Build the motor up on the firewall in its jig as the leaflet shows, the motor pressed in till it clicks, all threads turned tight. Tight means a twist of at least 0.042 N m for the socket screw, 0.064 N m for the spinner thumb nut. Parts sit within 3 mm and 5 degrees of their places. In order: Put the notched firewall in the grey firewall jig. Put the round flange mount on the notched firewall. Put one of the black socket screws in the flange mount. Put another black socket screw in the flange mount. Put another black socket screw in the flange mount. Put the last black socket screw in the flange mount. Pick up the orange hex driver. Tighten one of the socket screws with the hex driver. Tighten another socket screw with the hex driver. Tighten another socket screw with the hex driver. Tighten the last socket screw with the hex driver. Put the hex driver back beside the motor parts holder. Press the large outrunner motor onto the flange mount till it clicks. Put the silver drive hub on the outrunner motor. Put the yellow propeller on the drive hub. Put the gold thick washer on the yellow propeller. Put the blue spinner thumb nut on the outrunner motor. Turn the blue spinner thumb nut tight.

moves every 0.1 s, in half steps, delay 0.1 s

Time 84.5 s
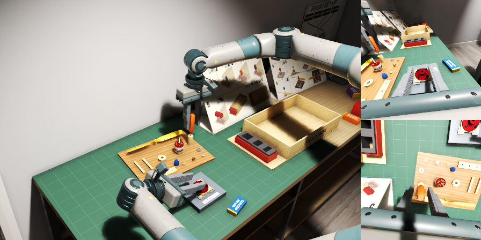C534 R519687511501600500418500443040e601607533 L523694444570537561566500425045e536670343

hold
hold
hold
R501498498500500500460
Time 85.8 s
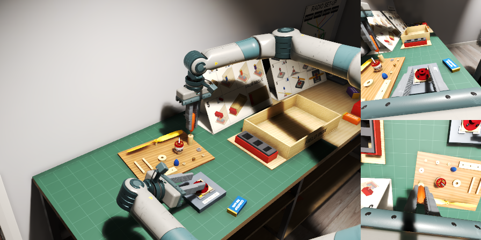C534 R519687511500600500418500443017e601607533 L523694444570537561566500425045e536670343

R501446498
R501430498e494464501
R502422497
R502436497
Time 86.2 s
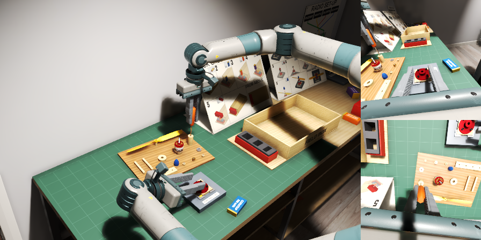C534 R519676512500600500418500443017e601602534 L523694444570537561566500425045e536670343

R502460497
hold
hold
hold
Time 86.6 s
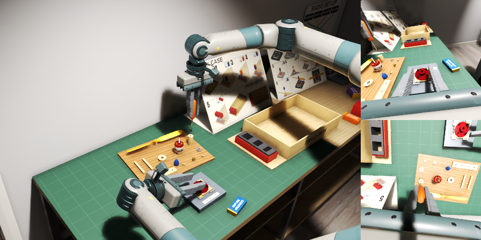C534 R520673512501600500418500443017e601600534 L523694444570537561566500425045e536670343

hold
R500490486
R498484474
R495478463
R495474461500498500500
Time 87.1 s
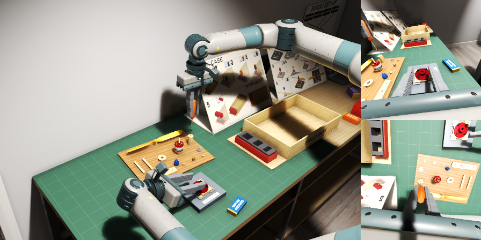C534 R519672510500600500418500443017e600600534 L523694444570537561566500425045e536670343

R495466456500484500500
R497460450500470500500
R504460440500456500500
R509468432500450500500
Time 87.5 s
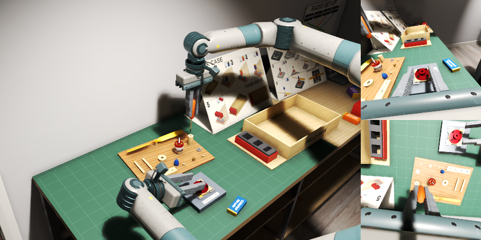C534 R518667503500600500423500436017e598598532 L523694444570537561566500425045e536670343

R517478427500448500500
R520486427498448499500
R521490425498448499500
R522494423498446499500
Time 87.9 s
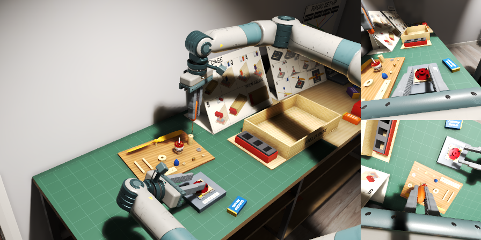C534 R520664493500600500443500418017e596597531 L523694444570537561566500425045e536670343

R522496423500446500500
R522498423500446500500
R522498423500448500500
R522496423498448499500
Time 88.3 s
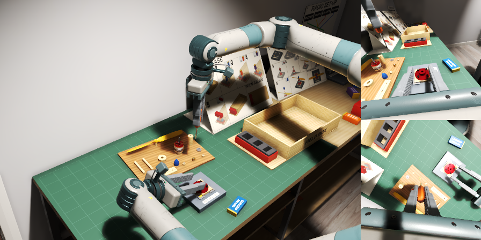C534 R523664481500600500468500405017e592597529 L523694444570537561566500425045e536670343

R522496423498448499500
R522496423498448499500e468496479 L503498499
R522498423500448500500 L511506505
R523498422500446500500 L519514510
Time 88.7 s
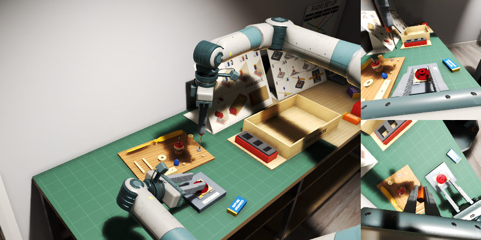C534 R526664470501600500496500400017e588597526 L523694444570537561566500425045e537670343

R522502423500446500500 L524520514
R521504425500446500500 L521520512
R519510431498448499500 L516516508
R512518438497448501500 L511512505
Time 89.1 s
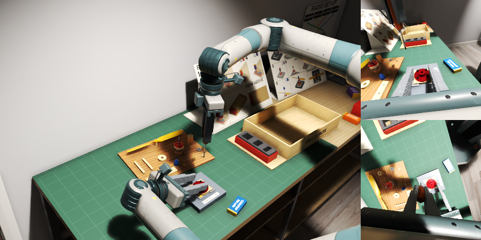C534 R529664459501600500524500403017e583597523 L526697446570537561566500425045e539672344

R498526448497448501500 L506510502
R483530457499450502500 L504508501
R471530464500464500500 L503506499
R466528468502478501500 L502506497
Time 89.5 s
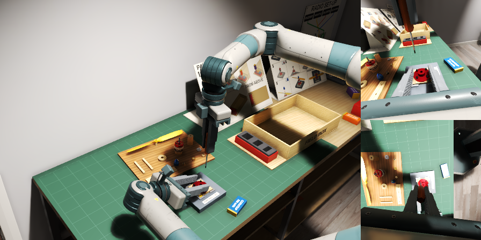C534 R528668451501600499549499413017e578600519 L527698447570537561566500425045e539672344

R465526470 L502506497
R466524472
R474524481
R484526487
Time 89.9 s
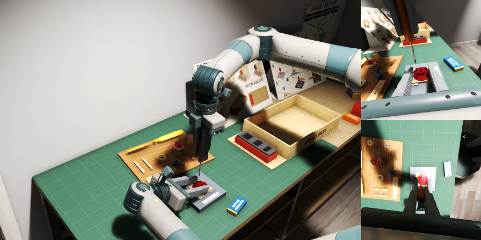C534 R522673447501600500555500416017e573602514 L527699446570537561566500425045e539672344

R494522494
R499518497
hold
hold
